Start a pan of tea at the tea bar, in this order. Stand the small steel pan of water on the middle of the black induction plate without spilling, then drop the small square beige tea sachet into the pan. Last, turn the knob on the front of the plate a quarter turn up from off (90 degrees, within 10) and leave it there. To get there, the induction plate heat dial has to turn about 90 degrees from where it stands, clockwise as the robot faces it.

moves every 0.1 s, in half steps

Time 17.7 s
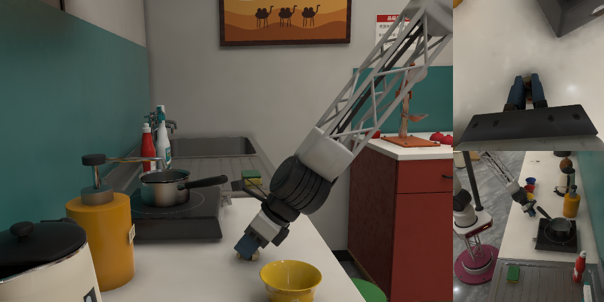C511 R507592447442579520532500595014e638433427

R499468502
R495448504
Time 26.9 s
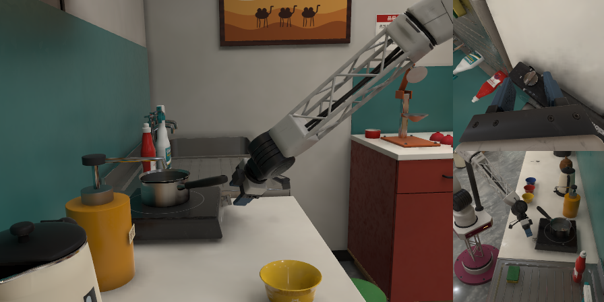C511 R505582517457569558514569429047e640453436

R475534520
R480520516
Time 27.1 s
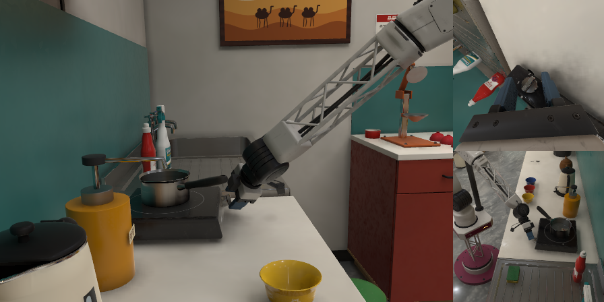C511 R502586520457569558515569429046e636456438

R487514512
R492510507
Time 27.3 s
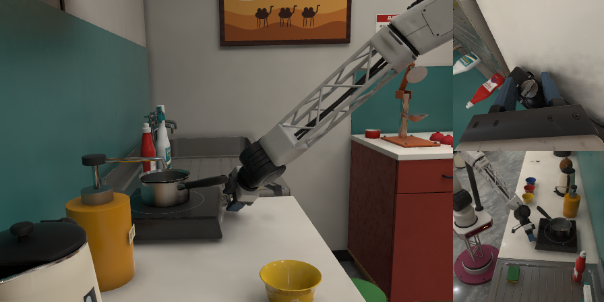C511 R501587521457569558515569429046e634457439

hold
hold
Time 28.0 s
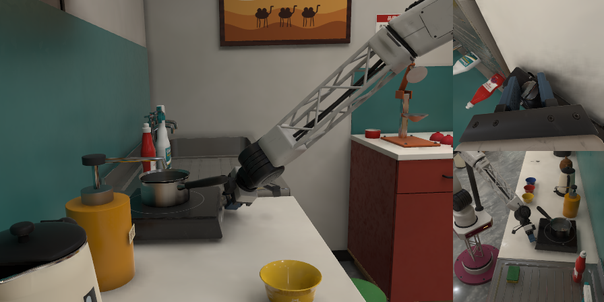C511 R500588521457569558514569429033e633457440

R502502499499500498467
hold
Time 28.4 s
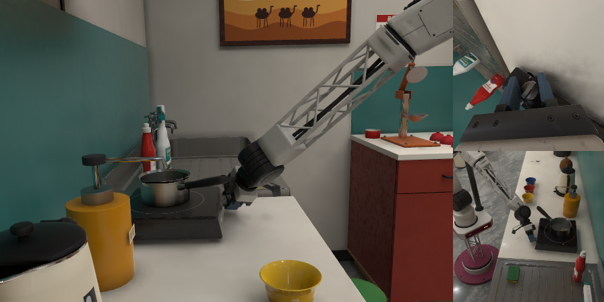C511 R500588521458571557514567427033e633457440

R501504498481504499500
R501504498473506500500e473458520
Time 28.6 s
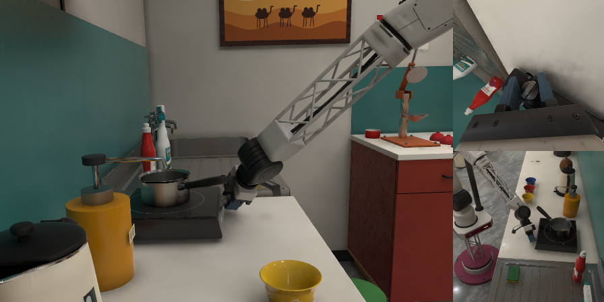C511 R500588521459574554513563424033e631453442

R501504498467506501500e471458523
R499504498469508501500e470460525
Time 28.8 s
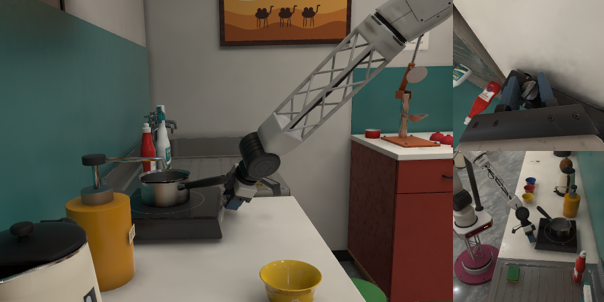C511 R500588521459581543511551415033e628448444

R499504498473508500500e468462526
R498504499475506499500e466462527
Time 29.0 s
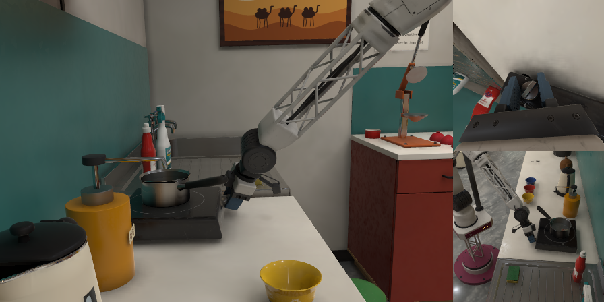C511 R501588520461585536509543410033e625444446

R498504499475506501500
R498504501477506500500
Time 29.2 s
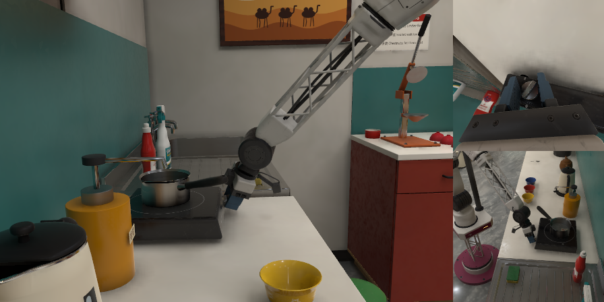C511 R501588520461587529507534406033e622440449

R498504501477506500500
R498504501475506499500
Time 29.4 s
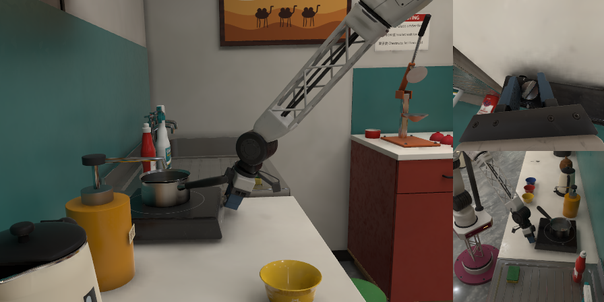C511 R501588519461590522505526404033e620438451

R498504501470508498500
R498504501466510499500
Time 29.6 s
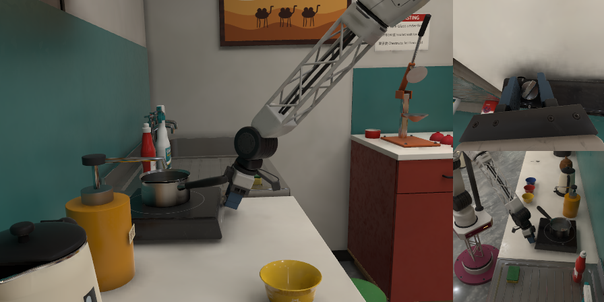C511 R501588519462591515504518402033e619438452

R498504499465510500500
R498504499463510500500
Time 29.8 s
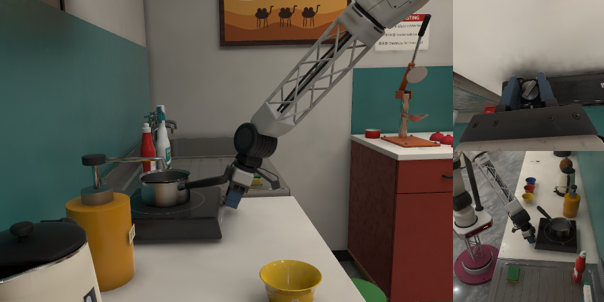C511 R501589519462593501500501400033e619439454

R498502499463510500500
R496502499462510499500
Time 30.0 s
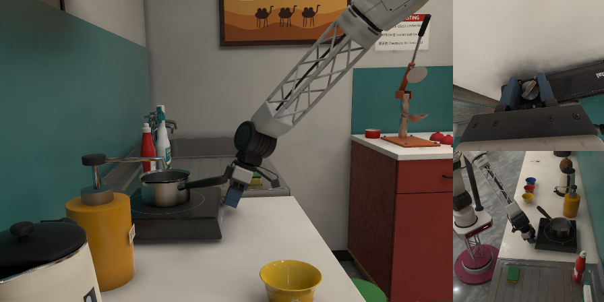C511 R501589518462592492497490401033e618440457

R496502499462510499500
R496502499463510500500
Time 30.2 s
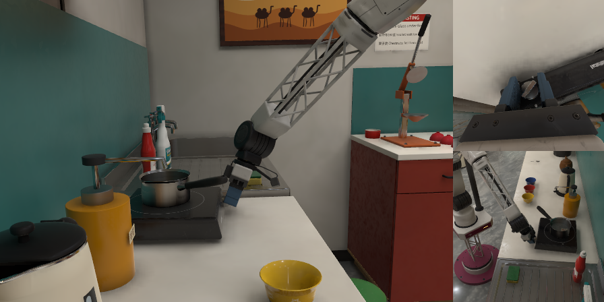C511 R501588518461589477494473404033e617441460

R496502499463512500500
R496502499462512499500
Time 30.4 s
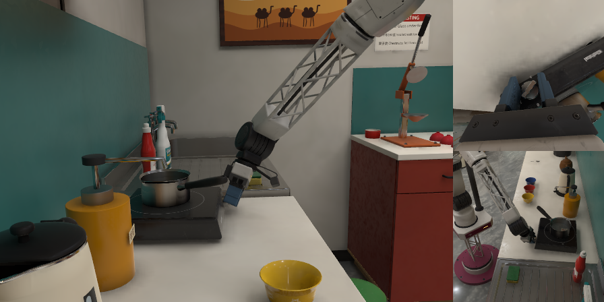C511 R501588517460585466491459409033e615442463

R496502499462512499500
R496500499462512499500
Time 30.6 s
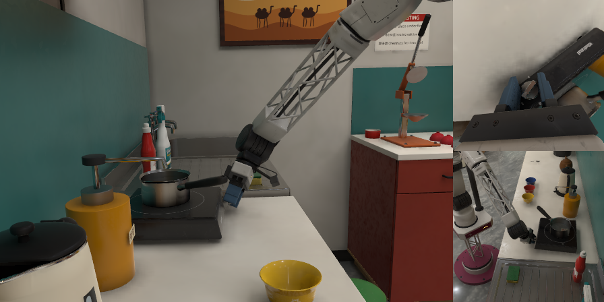C511 R501588517459580455488447416033e614444466

R496500501464510498500
R496500501470510498500
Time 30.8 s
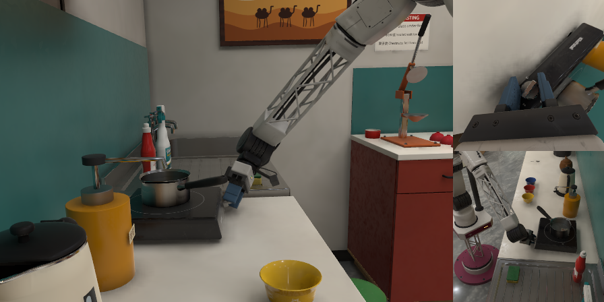C511 R500588517458573446486436424033e612446469

R496502501479508500500
R497502503489506499500
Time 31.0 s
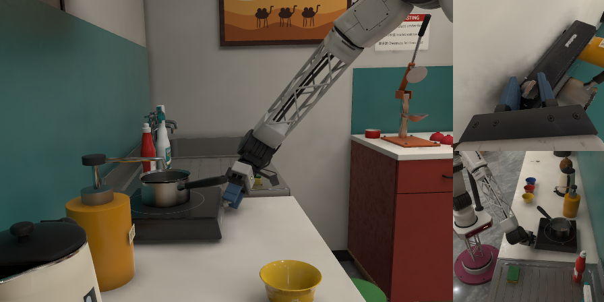C511 R500588516457569442485431429033e611447471

R497502503
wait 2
R497502503500502500514
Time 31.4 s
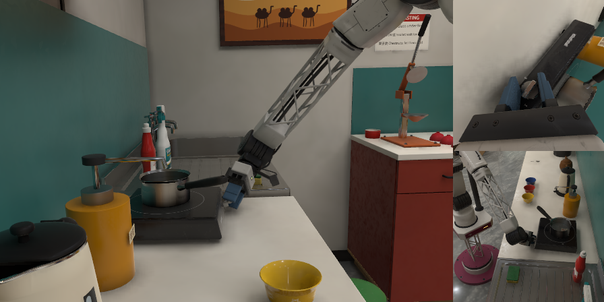C511 R500588516457569442484431430033e610447472

hold
hold
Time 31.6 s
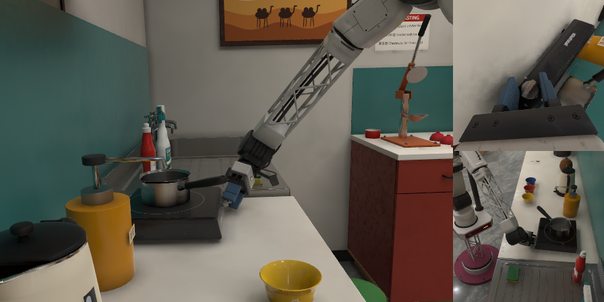C511 R500588517456569442484431430045e610447472

hold
hold
hold
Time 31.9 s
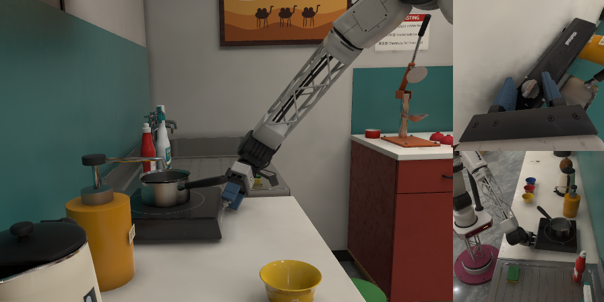C511 R500588517456569442484431430047e610447472

R503496503
R509490508
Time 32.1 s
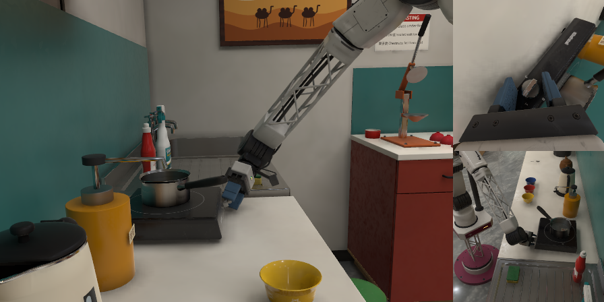C511 R500587517456569442484431430047e610447472

R520478517
R533462526
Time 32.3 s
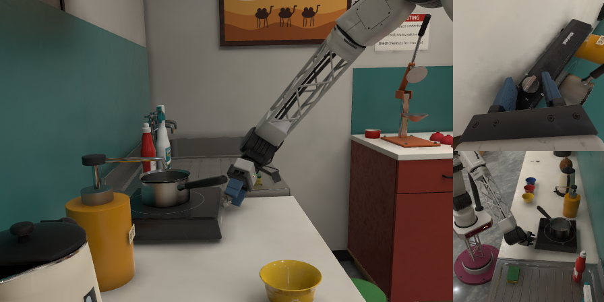C511 R503585519456569442484431430047e612446472

R540446530
R546434528
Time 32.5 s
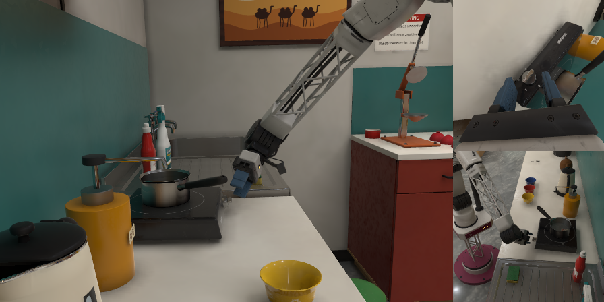C511 R507578522456569442484431430047e616444471

R546432528
R542436523
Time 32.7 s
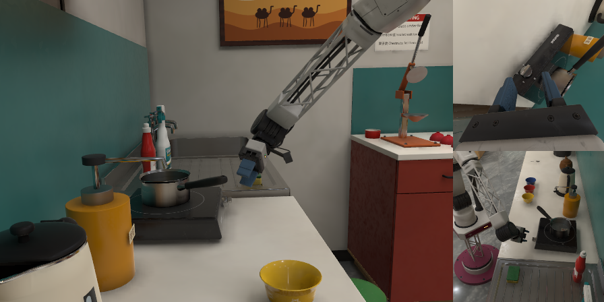C511 R512571525456569443484431430047e621441469

R534448517
R524464510
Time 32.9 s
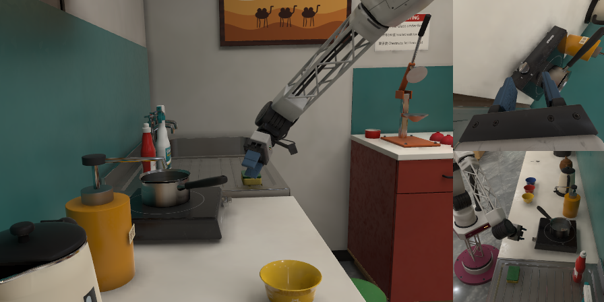C511 R516566527456569442484431430047e625438467

R512480507
hold
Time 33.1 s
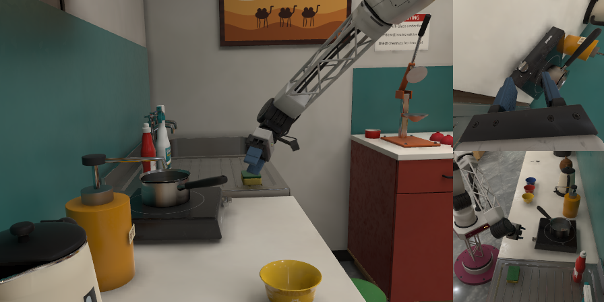C511 R517564527456569443484431430047e627437466

hold
R500500500
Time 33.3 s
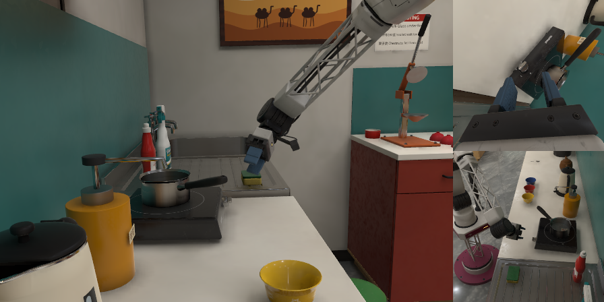C511 R517564527456569442484431430047e627437466

hold
hold
